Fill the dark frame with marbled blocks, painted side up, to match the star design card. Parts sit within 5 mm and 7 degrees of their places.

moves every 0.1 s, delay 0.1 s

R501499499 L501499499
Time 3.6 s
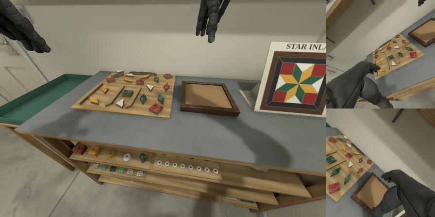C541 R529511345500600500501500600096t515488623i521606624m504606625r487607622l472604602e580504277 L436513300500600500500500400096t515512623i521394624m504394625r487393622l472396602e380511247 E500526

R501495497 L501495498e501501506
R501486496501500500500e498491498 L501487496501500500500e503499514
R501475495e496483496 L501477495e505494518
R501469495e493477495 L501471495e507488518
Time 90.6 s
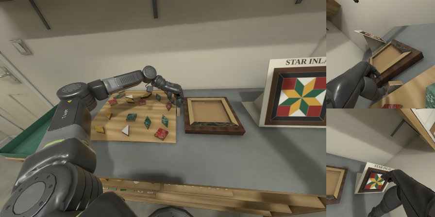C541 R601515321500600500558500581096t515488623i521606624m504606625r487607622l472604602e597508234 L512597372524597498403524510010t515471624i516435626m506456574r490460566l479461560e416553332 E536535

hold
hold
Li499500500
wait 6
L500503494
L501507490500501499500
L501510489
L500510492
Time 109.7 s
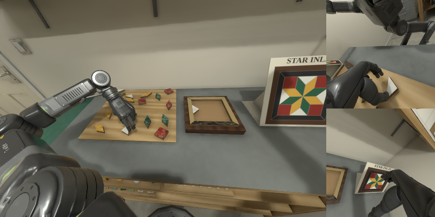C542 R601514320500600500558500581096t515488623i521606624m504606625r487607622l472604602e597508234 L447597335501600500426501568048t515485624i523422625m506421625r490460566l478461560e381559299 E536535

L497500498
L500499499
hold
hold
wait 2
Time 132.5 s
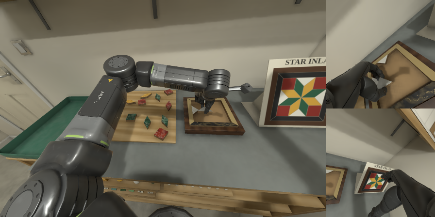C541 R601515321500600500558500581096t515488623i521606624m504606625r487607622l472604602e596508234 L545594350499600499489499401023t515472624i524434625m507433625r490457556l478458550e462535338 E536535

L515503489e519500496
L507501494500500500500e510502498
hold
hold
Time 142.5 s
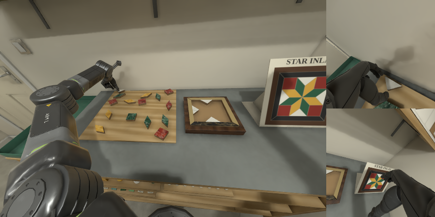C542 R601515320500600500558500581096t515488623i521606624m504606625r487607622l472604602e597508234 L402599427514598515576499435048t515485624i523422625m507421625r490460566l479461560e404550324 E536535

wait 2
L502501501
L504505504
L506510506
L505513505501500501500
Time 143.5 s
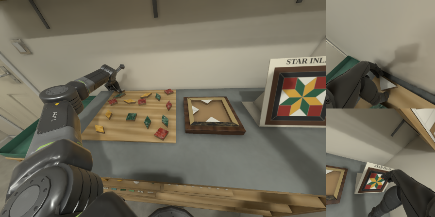C542 R601515320500600500558500581096t515488623i521606624m504606625r487607622l472604602e597508234 L404606430513598516576501435048t515485624i523422625m507421625r490460566l479461560e407552326 E536535

hold
Lt500493500i500505500m500505500
hold
Lm500505500
Lt500501500i500499500m500505500
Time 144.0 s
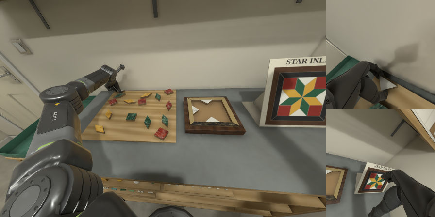C542 R601515320500600500558500581096t515488623i521606624m504606625r487607622l472604602e597508234 L404606430513598516576501435039t515480625i524426625m506426625r490460566l479461560e407552326 E536535

Lt500497499i500501500m500501499
Lt500491498i500504499m500502499r500499498l500500498
Lt500489498i500506500m500503499r500500497
Lm500504499r500500497l501500497
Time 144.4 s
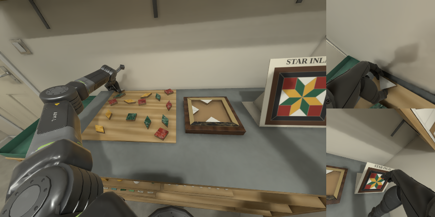C542 R601515320500600500558500581096t515488623i521606624m504606625r487607622l472604602e597508234 L404606430513598516576501435035t515477624i524426625m506428625r490459565l479461558e407552326 E536535

L500497499t501492499i499507499m500505499r500500497
L500493498t501491499i498507499m500505499r500500497l501499497
L500489497t501490498i498508498r500500497
L500488495t501489498r500500497l500500498
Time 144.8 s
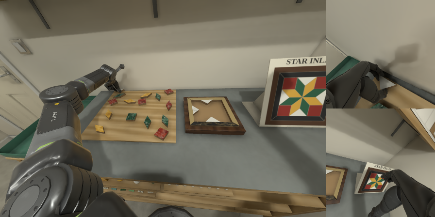C542 R601515320500600500558500581096t515488623i521606624m504606625r487607622l472604602e597508234 L404604429513598516576500435032t515476624i524427626m506431624r490460561l479460555e407552326 E536535

L500489494i499509498m500504499r500500497l500500498
L500490494t501488498l500500498
L500492495r499499498l500499498
Li498507499
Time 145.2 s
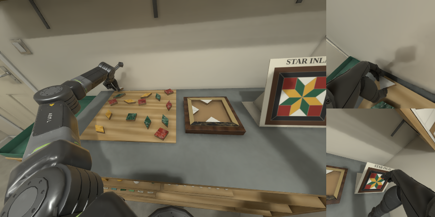C542 R601515320500600500558500581096t515488623i521606624m504606625r487607622l472604602e597508234 L404601428513598516576501435029t515474624i525428625m505433624r491460558l479460552e405551325 E536535

L500497498t501492498m501501500l500499499
Lt501494498i498506499m501500500r500498499l500499499
Lt501495499i498506499m501499501
Lt500496499i499505499r500499500l500500501
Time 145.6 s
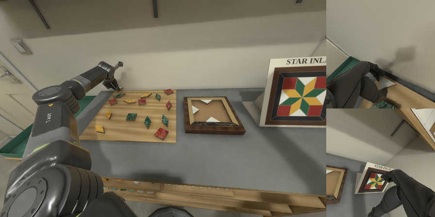C542 R601515320500600500558500581096t515488623i521606624m504606625r487607622l472604602e597508234 L404600428513598516576500435030t516475624i524427625m506432624r490458556l478459551e404551325 E536535

Lt500494499i499506499m501500500
hold
Li498506499
hold
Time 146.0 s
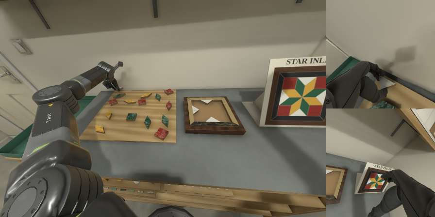C542 R601515320500600500558500581096t515488623i521606624m504606625r487607622l472604602e597508234 L404600428513598516576500435030t515475624i525427625m506432624r490458557l478459552e404551325 E536535

hold
L504493497500501500500
L510488494499503500500
L521485488499506501500
L532485482498509502500e491495494
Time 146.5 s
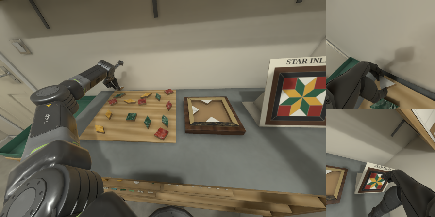C542 R601515320500600500558500581096t515488623i521606624m504606625r487607622l472604602e597508234 L407598426513598515574500433030t515475624i525427625m506432624r490458557l478459552e404550324 E536535

L542486478497512502500e492495493
L548488476497513503500e494496495
L552490475497514503500
L553490474497515503500
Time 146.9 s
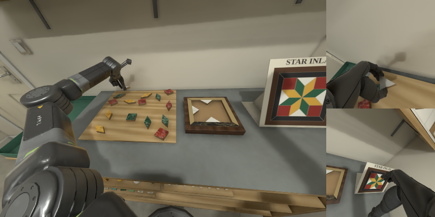C541 R601515320500600500558500581096t515488623i521606624m504606625r487607622l472604602e597508234 L424593418511599510563501422030t515475624i525427625m506432624r490458557l478459552e400549321 E536535

L553490475498515502500
L553492475498515502500
L554493475498515501500
L553493475499516501500e508493507
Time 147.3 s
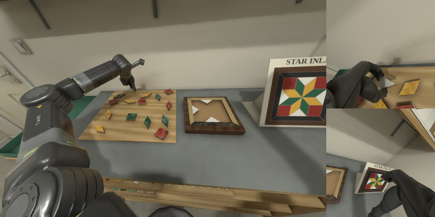C542 R601515320500600500558500581096t515488623i521606624m504606625r487607622l472604602e597508234 L445590408509599505545500411030t515475624i525427625m506432624r490458557l478459552e401548322 E536535

L553494476499516501500
L553494476499516501500
L553496476499515501500
L554495476500515501500
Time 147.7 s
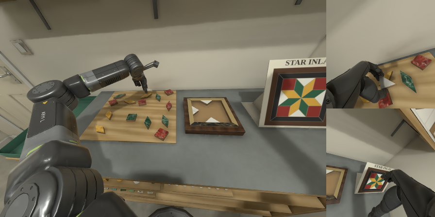C541 R601516321500600500558500581096t515488623i521606624m504606625r487607622l472604602e597508234 L467589399508600502524500403030t515475624i525427625m506432624r490458557l478459552e405546325 E536535

L554497476500515500500e519491512
L553497477500516500500e521490512
L553497477500516499500e523491511
L553498477500516499500e525493512
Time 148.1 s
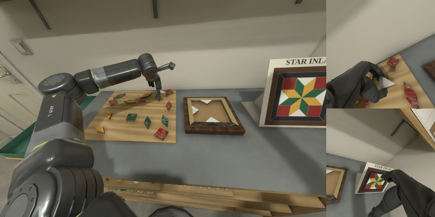C541 R601515321500600500558500581096t515488623i521606624m504606625r487607622l472604602e597508234 L488587390508600500503500400030t515475624i525427625m506432624r490458557l478459552e412543329 E536535

L554498477500515499500
L553500477500515499500
L554500477499516498500
L553501478499516497500e530495509
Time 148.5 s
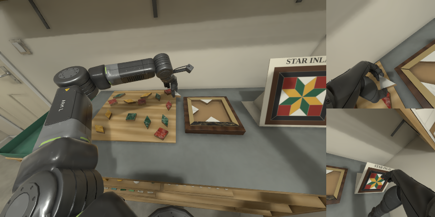C542 R601515320500600500558500581096t515488623i521606624m504606625r487607622l472604602e597508234 L510587380509600498481500402030t515475624i525427625m506432624r490458557l478459552e423540334 E536535

L553502478499516497500
L553502478499515497500
L553504478499515497500
L554505479499515496500
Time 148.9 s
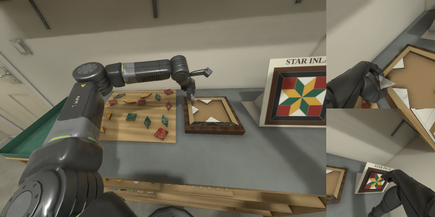C541 R601515320500600500558500581096t515488623i521606624m504606625r487607622l472604602e597508234 L532589372511599494460499408030t515475624i525427625m506432624r490458557l478459552e436539337 E536535

L553507479498514496500e537503504
L552508479498514496500
L545508481499512496500
L538507483499509497500
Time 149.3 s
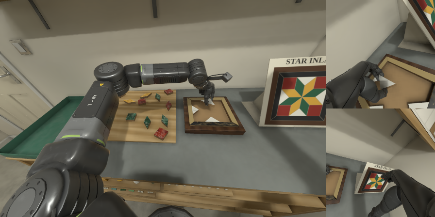C542 R601515320500600500558500581096t515488623i521606624m504606625r487607622l472604602e596508234 L553592364514598489442499419030t515475624i525427625m506432624r490458557l478459552e451540339 E536535

L527505488499505498500
L519503492499503498500
L509502496
hold
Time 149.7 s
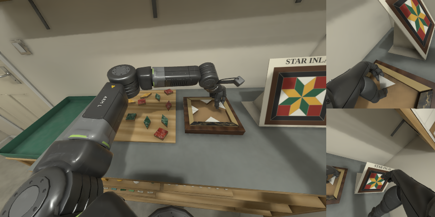C542 R601515320500600500558500581096t515488623i521606624m504606625r487607622l472604602e596508234 L564595359516598486436500423030t515475624i525427625m506432624r490458557l478459552e461543339 E536535

hold
hold
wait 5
L498499499
hold
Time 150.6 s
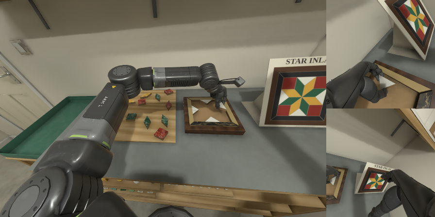C542 R601515320500600500558500581096t515488623i521606624m504606625r487607622l472604602e596508234 L564595359516598486436500423030t515475624i525427625m506432624r490458557l478459552e461544339 E536535

hold
hold
L499503498501501501500
L499507497502503501500
L498510497503503501500e499501500
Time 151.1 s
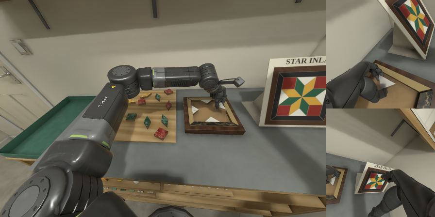C542 R601515320500600500558500581096t515488623i521606624m504606625r487607622l472604602e596508234 L564596359516598487436500423030t515475624i525427625m506432624r490458557l478459552e461544339 E536535

L498511498503502500500
L499509498
L499508498t501496499i499505499
Lt500499500i500502500
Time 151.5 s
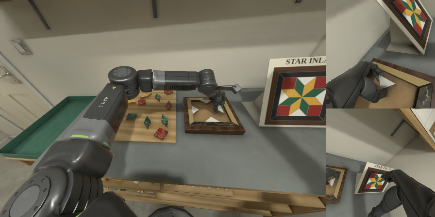C541 R601515320500600500558500581096t515488623i521606624m504606625r487607622l472604602e596508234 L563601359515598489434502425030t515475624i525427625m506432624r490458557l478459552e461545339 E536535

Lt500501500i500499500m500499500
L499500499t500501500i500498500m500498500
Lt500502500i499498500m500497500
Lt500503500i499498500m500497500
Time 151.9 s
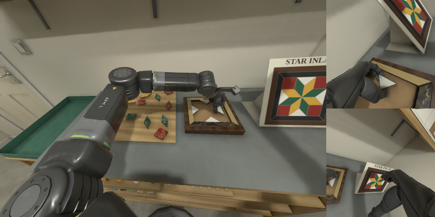C541 R601515320500600500558500581096t515488623i521606624m504606625r487607622l472604602e596508234 L563601359515598489434502425033t516476624i525425626m506432624r490458557l478459552e460546340 E536535

Lt500506500i499495500m500492501r500501501l500500501
Lt500509500i499492500m500488501r500502503l501502503
Lm500489501r500502506l501502503
Lt499504500i500498499m500493500l500501502
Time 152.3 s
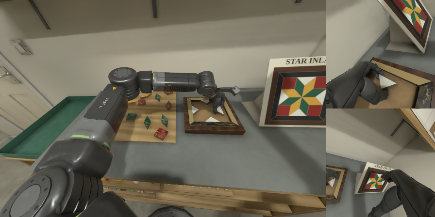C541 R601515320500600500558500581096t515488623i521606624m504606625r487607622l472604602e596508234 L563602359515598489434502425046t516482624i524419626m506424625r490459558l478460553e460546340 E536535

L500499499501501501500i500503500m500496500r500500504l500500502
L501499498504501505500m501500500r500499503
L502499499508499509500m500502500r500500502l501500502
L504499504508494511500m500503500r500500502
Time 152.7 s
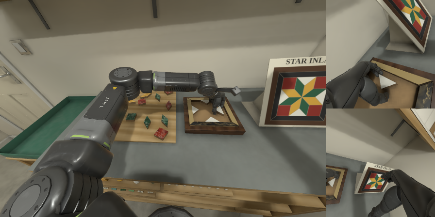C542 R601515320500600500558500581096t515488623i521606624m504606625r487607622l472604602e597508234 L563602359512599491433502426053t515486624i524419626m506417625r490460564l478461556e462545339 E536535

L504499509505488510500l500500502
L500498507503485506500l500500502
L494498502501485502500
L490499497501483500500e505495498
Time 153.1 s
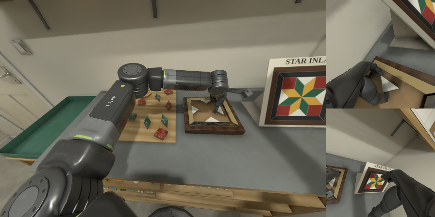C541 R601515320500600500558500581096t515488623i521606624m504606625r487607622l472604602e596508234 L564602362500600500443500418052t515486624i524420626m506419625r490460566l478461559e470542337 E536535

L491499495501482500500t500498500i500503500m500503500e508494497
L494499492500481500500t500492500i500509500m500508500e513495496
L497498493500480500500t500499500i500501500m500501500
L500499494500482501500t500494500i500502500m500502500r500500499l500500499
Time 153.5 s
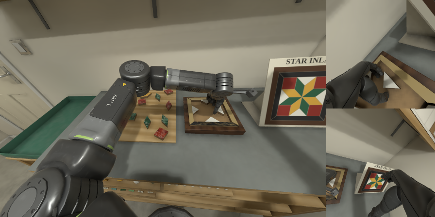C542 R601515320500600500558500581096t515488623i521606624m504606625r487607622l472604602e596508234 L561602360500600500466500406046t515484624i524424626m506423625r490460566l479461559e473540336 E536535

L503499496500485501500t500499500i500504500m500502500r500501500l500500501
L505499496500491500500t500496500i500506500m500505500r500500501l500500501
L507499497t500496500i500505500m500505500r500500501
L509499498t500496500m500504500
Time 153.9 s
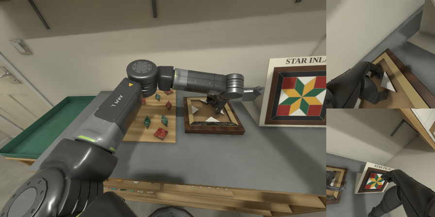C542 R601515320500600500558500581096t515488623i521606624m504606625r487607622l472604602e596508234 L561602358500600500486500401038t515480624i524429626m506426625r490460566l478461560e479540334 E536535

L509499498t500497499i500503499m500501499r500500499l501500499
L508499498t500499500i500500499m500501500l501500500
L506498499t500498500i500501500m500501500
L505499499t501493499i499503500m500504500r500500498l500500498
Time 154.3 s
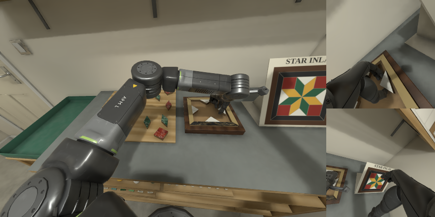C542 R601515320500600500558500581096t515488623i521606624m504606625r487607622l472604602e596508234 L565602358500600500486500401030t515476624i524432625m506430625r490460566l479461559e483541333 E536535

L504499499500500500500t501489498i499506499m500505499r500500497
Lt500495499i500504499m500502499r500500497l501500497
Lt501499500i500502500m500499500r500500497
L498499499r500500497l500500498
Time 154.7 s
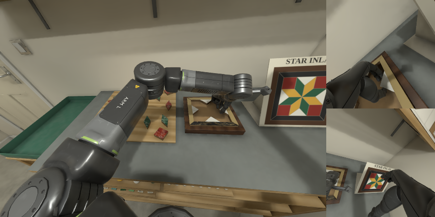C542 R601515320500600500558500581096t515488623i521606624m504606625r487607622l472604602e596508234 L567602358499600500487500401024t514473624i523433625m506434624r490460563l479461557e485541332 E536535

L496499499t502499500r500499498
L495498500i500503500m500500501l500499499
L497498500t500499500r500499500
Lt500501500i500497500m500499500r500500501l500500501
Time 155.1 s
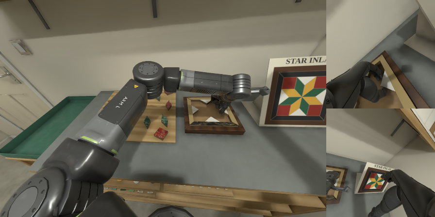C542 R601515320500600500558500581096t515488623i521606624m504606625r487607622l472604602e596508234 L566602358500600500486500401025t515473624i523435625m506432625r490459561l479460555e483541333 E536535

Lr500500502
Ll500501502
Lt500502500i500498500m500499500r500500504l500501504
Lr500501503l501501503
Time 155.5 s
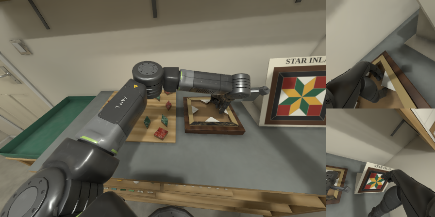C542 R601515320500600500558500581096t515488623i521606624m504606625r487607622l472604602e596508234 L565602358500600500486500401027t515474624i523432625m506432625r490459562l478461556e483541333 E536535

Lr500500502
Lr500500501
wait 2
L499494499
L499488499
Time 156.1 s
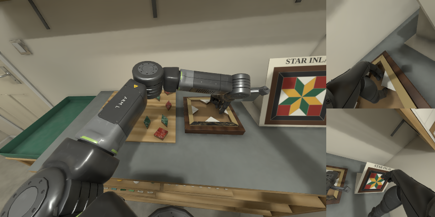C542 R601515320500600500558500581096t515488623i521606624m504606625r487607622l472604602e596508234 L565602358500600500486500401030t515475624i523431625m506431625r491460566l479461559e483541333 E536535

L499481499e500490498
L499478499e501487497
L500480499
L500485500
